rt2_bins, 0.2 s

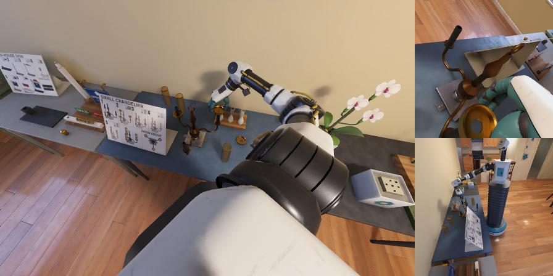R 392 -482 975, 0 0 -100, 50 87 0, 53, tips 15 11 124, 24 80 125, 7 79 125, -10 43 56, -22 42 51. Base. Head -44 57. Camera 40 -55 1547, 39 -37 -84, -70 -72 0

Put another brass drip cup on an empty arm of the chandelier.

0 128 128 106 128 128 128 152 128 128 128 128 128 128 128 128 128 128 128 128 128 128 128 128 128 128 128 128
